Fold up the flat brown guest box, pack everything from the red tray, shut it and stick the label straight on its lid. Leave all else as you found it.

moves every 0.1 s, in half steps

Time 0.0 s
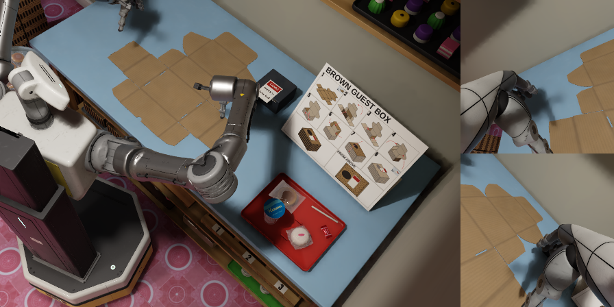C559 R523823490500600500539500592104t509490633i525612635m507613635r489613631e509757381 L436797557500600500461500408104t509510633i525388635m506387635r489387631e343762556

R498498499 L498498499
B496499497
B487498489
R497496495 B473496478
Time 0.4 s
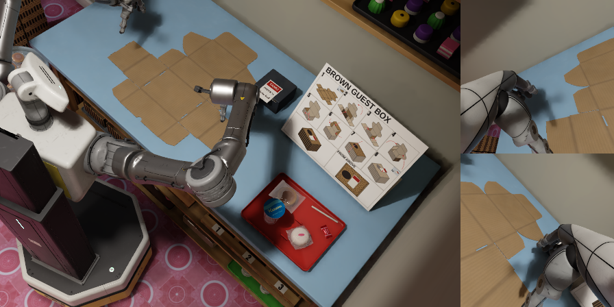C559 R523823484500600499541501591104t509490633i525612635m507613635r489613631e507757377 L438798553499600500459500409104t509510633i525388635m506387635r489387631e344762554

L495494491 B460495467
B450494459
B443493453
B439493449
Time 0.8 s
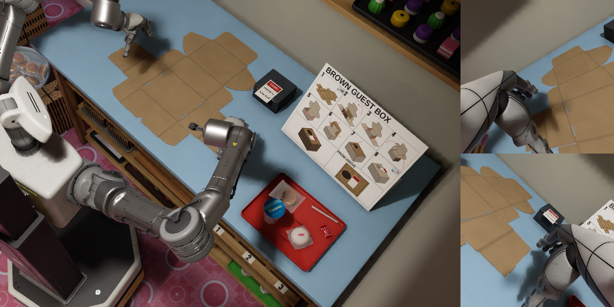C559 R522822444500600500552500586104t509490633i525612635m507613635r489613631e494757343 L446797522499600501448500415104t509510633i525388635m506387635r489387631e353762538

B437493448
B439493449
L496498500 B445493454
B453494461
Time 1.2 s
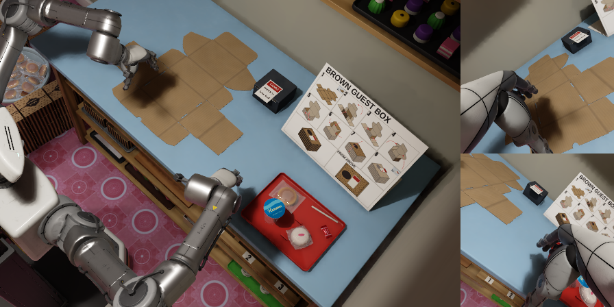C559 R515822399500600500564500577104t509490633i525612635m507613635r489613631e473757303 L451796487500600501436500423104t509510633i525388635m506387635r489387631e362762517

B464495470
B477497480
B490499491
hold
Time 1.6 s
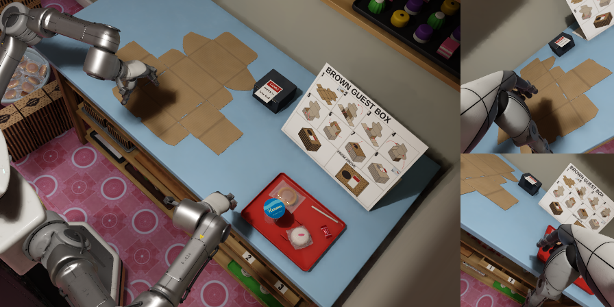C559 R512822384500600500567500574104t509490633i525612635m507613635r489613631e463758287 L452797476500600501432500426104t509510633i525388635m506387635r489387631e365762507

hold
hold
hold
hold
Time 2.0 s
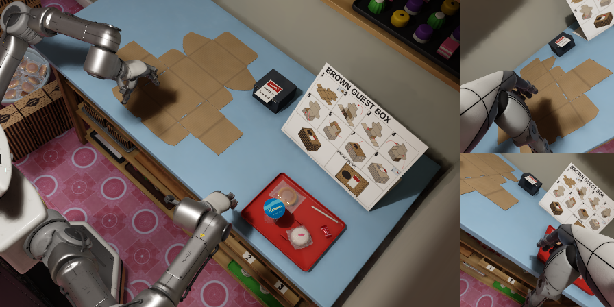C559 R512822385500600500567500574104t509490633i525612635m507613635r489613631e462757287 L452797476500600501432500426104t509510633i525388635m506387635r489387631e365762507

hold
hold
hold
hold
hold
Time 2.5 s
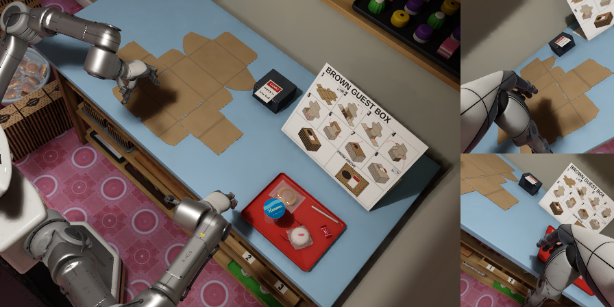C559 R512823385500600500567500574104t509490633i525612635m507613635r489613631e462757287 L452797476500600501432500426104t509510633i525388635m506387635r489387631e365762507

R498494499 L496494499
R498486499e506492502 L497488501e502490501
R496478499e506480502 L497478501e502480501
R496470500e506472502 L496470500e502472501
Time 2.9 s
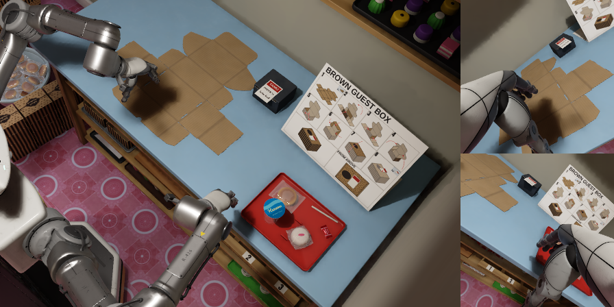C559 R512819385500600500567500574104t509490633i525612635m507613635r489613631e462755287 L452794477500600501432500426104t509510633i525388635m506387635r489387631e364759507

R496462500e506466502 L496464499e502468501
R498454499e506462502 L498456499e503460499
R498448499e504460501 L498450499e503456499
R498446499e504460501 L496446499e503456497
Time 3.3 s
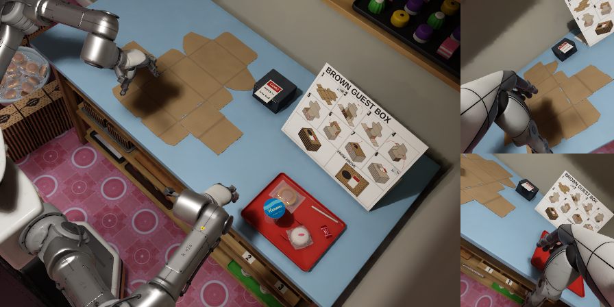C559 R512810385500600500567500574104t509490633i525612635m507613635r489613631e462747287 L452784476500600501432500426104t509510633i525388635m506387635r489387631e364751507

R496448499e504460501 L496448500e503456499
R496454499e504460501 L497454501e503458499
R496458499e506462502 L497458501e503460499
R498458499e506462502 L496456499e503460499
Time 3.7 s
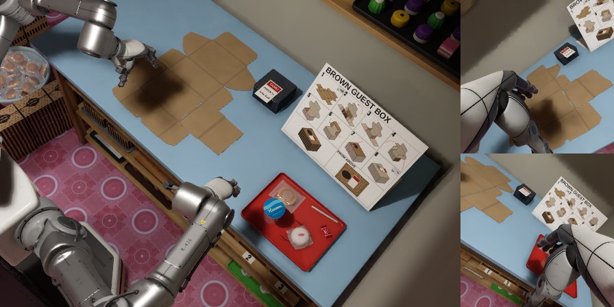C559 R512800385500600500567500574104t509490633i525612635m507613635r489613631e462738287 L452774477499600500432500426104t509510633i525388635m506387635r489387631e364742507

R498458499e506462502 L496458499e502460501
R496456499e506462502 L496458499e502460501
R496458500e506462502 L497458501e502462501
R496458500e506462502 L497458501e502462501
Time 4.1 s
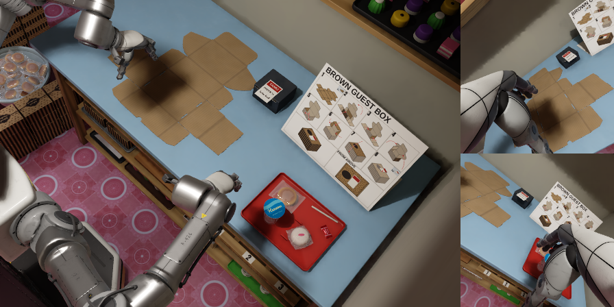C559 R512791385500600500567500574104t509490633i525612635m507613635r489613631e462729287 L452766476500600501432500426104t509510633i525388635m506387635r489387631e364733507

R498456499e506462502 L496458500e503462499
R498456499e506462502 L496458499e503460499
R496458499e506462502 L496458499e503462499
R496460499e506462502 L496458499e504462501
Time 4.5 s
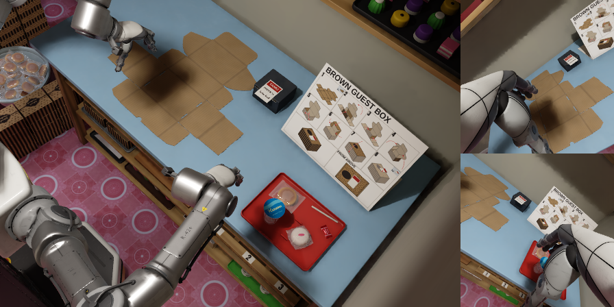C559 R512782385500600500567500574104t509490633i525612635m507613635r489613631e462720287 L452757476500600501432500426104t509510633i525388635m506387635r489387631e364724507

R496456499e506462502 L497456501e502460501
R496456500e506462502 L497456501e503460499
R496458499e506464502 L496460500e502462501
R498460499e506462502 L496462499e504462501
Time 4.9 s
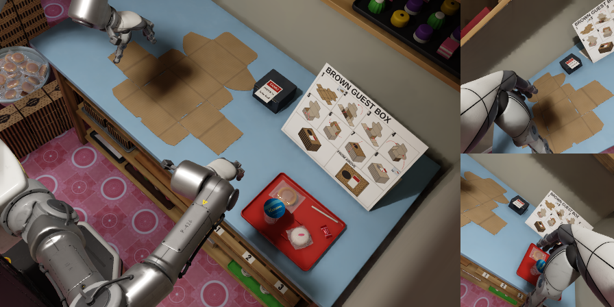C559 R512774385500600500567500574104t509490633i525612635m507613635r489613631e462711287 L452748477500600501432500426104t509510633i525388635m506387635r489387631e364715507

R498458499e506460502 L496458499e504460501
R496456499e506460502 L496456499e504460500
R496454499e506460502 L496456500e502460501
R496454500e506460502 L496454500e503458499
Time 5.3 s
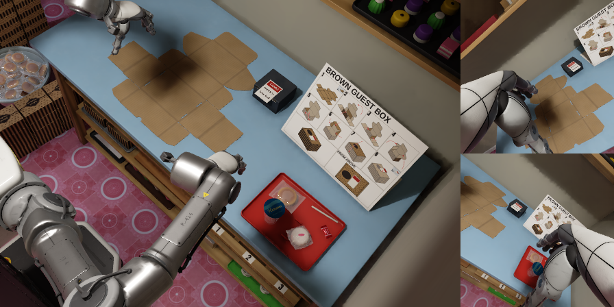C559 R512765385500600500567500574104t509490633i525612635m507613635r489613631e462702287 L452739476500600501432500426104t509510633i525388635m506387635r489387631e364706507

R496452500e506462502 L497454501e503458499
R496458499e506462502 L498458499e504460500
R498458499e506462502 L496458499e504462501
R498458499e506462502 L496458499e502462501
